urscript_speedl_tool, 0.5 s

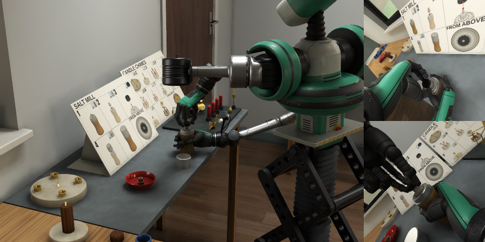R -16 834 1894, -81 10 -58, -59 -5 81, 0, tips 15 36 121, 21 58 123, 5 40 115, -12 50 119, -27 96 107. L 17 758 1914, 0 100 0, 91 0 41, 30, tips 15 -24 124, 24 -69 125, 6 -69 125, -10 -41 66, -21 -39 59. Base. Camera 899, 0 37 93, 100 0 0

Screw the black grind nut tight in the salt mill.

speedl(in_tool([0.000, 0.000, 0.000, 0.00, 0.00, 0.00]), a=5) # right
rq_move(255) # right
set_thumb([0.000, 0.000, 0.000]) # right
set_index([0.000, 0.000, 0.000]) # right
set_middle([0.000, 0.000, 0.000]) # right
set_ring([0.000, 0.000, 0.000]) # right
set_little([0.000, 0.000, 0.000]) # right
speedl(in_tool([-0.001, 0.001, 0.000, 0.00, 0.00, 0.25]), a=5) # left
rq_move(240) # left
set_thumb([0.000, 0.001, -0.002]) # left
set_index([0.000, 0.010, 0.000]) # left
set_middle([0.000, 0.002, -0.001]) # left
set_ring([0.000, 0.000, 0.000]) # left
set_little([0.000, 0.000, 0.000]) # left
set_base([0.000, 0.000, 0.000])
